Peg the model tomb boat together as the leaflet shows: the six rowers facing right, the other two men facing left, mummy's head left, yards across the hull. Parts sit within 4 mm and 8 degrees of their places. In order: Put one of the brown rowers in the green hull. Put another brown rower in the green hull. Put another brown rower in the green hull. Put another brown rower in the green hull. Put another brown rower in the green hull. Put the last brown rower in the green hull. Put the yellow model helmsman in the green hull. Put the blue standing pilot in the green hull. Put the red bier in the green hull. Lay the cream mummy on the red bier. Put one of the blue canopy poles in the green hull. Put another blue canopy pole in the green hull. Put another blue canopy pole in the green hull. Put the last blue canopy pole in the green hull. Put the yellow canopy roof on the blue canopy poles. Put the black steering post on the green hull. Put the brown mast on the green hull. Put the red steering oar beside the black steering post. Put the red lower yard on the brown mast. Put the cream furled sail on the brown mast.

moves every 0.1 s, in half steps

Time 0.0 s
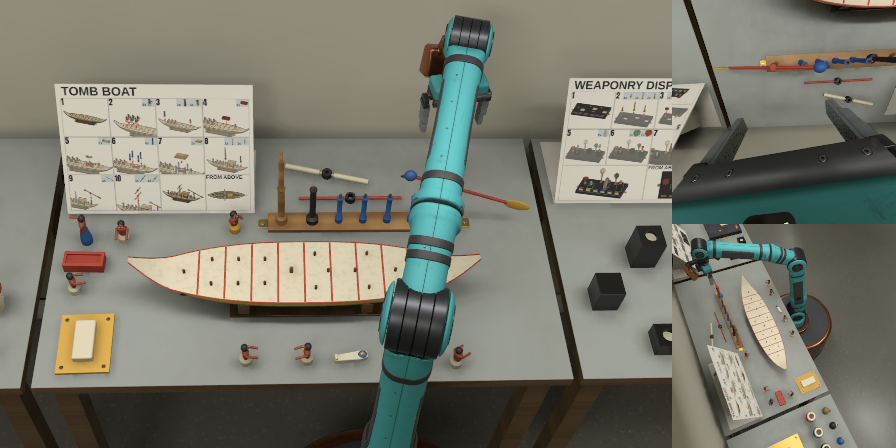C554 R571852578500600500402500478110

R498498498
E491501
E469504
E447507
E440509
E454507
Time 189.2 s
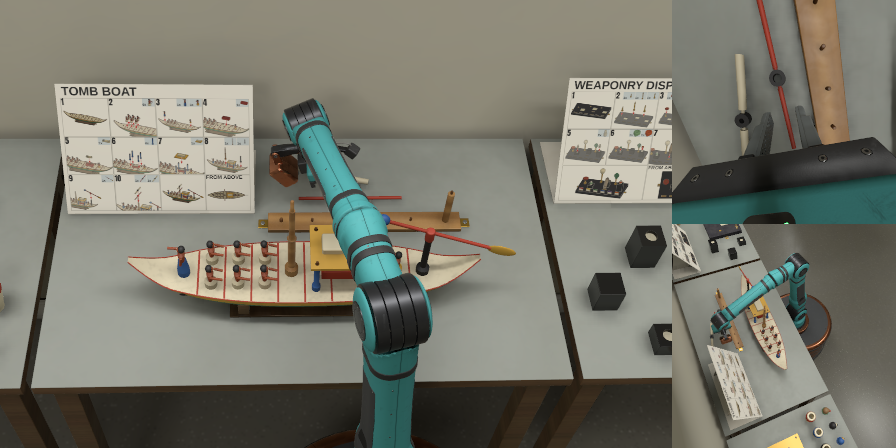C554 R511913581524597501504500400032

R504512498
R508528498500498500500
R510542498
R512544498
R508532498
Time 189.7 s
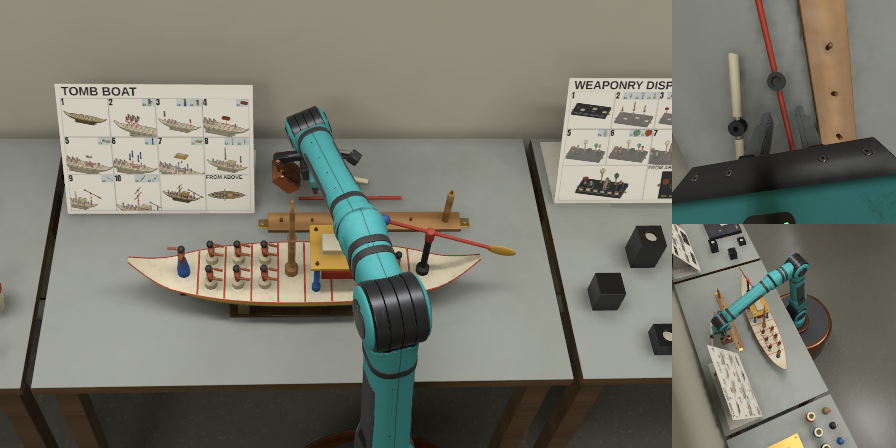C554 R512920581524597501505500400032

R506518498
hold
hold
hold
R500498498500500500468
hold
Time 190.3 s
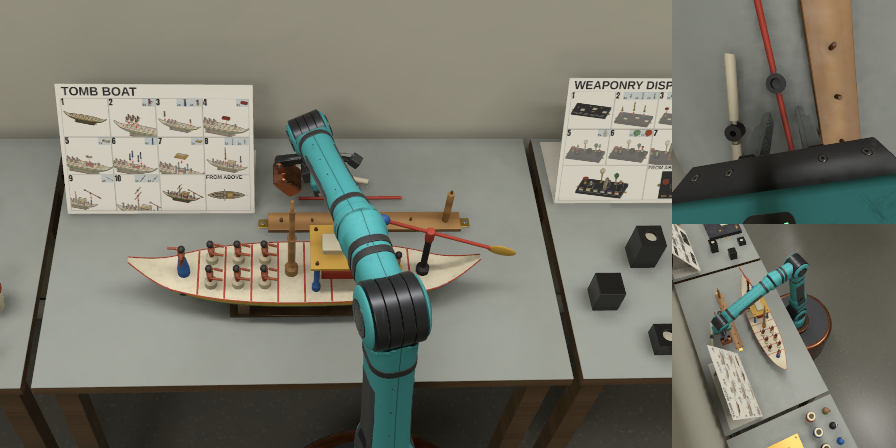C554 R513922581524597501505500400027

hold
hold
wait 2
R500494498
R500486498
R500474498500498500500
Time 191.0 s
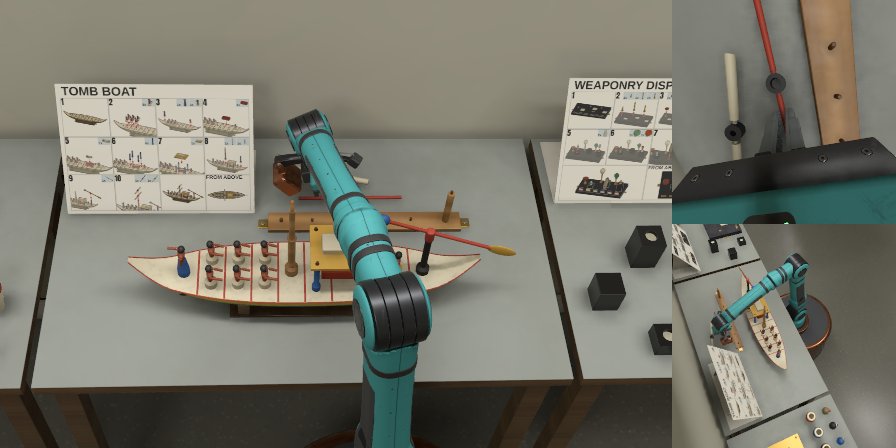C554 R513921581524597501505500400007

R498460498500492500500
R494438492500482500500
R485412481500468500500
R475388468500460500500
R466376455500454500500
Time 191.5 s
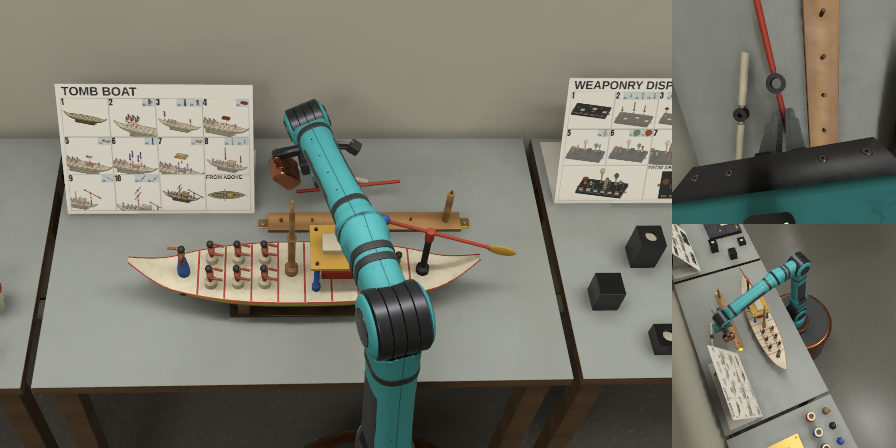C554 R510908578524597505519500402007

R457372447500450500500
R455372443500448500500
R452372441500448500500
R452374440499450502500
R451374438499450502500
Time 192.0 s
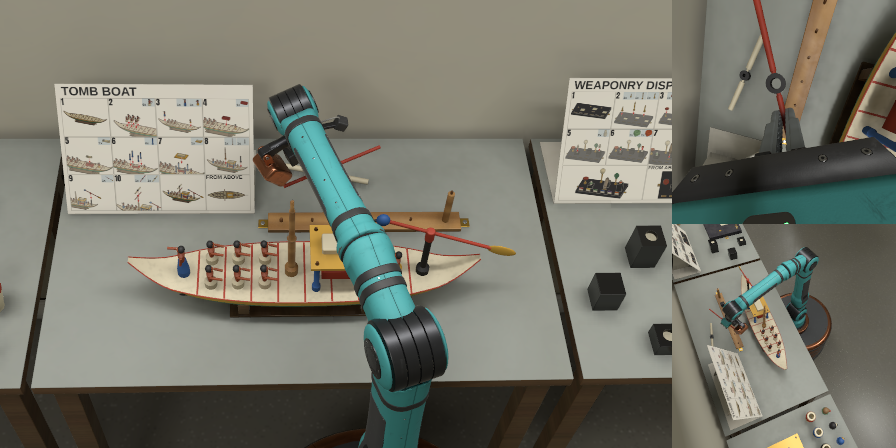C554 R501882568521597513553500415007

R452376437500450500500
R455376433500448500500
R457380427500448500500
R462382419500448500500
R466388410500450500500
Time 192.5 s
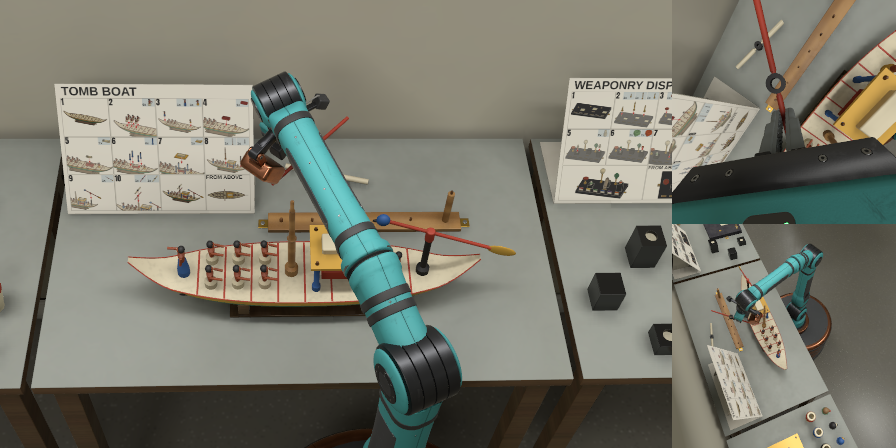C554 R492858554515597519580500439007

R474396399500450500500
R481406391498450501500
R492422379498450501500
R503438369498448501500
R512454365500450500500
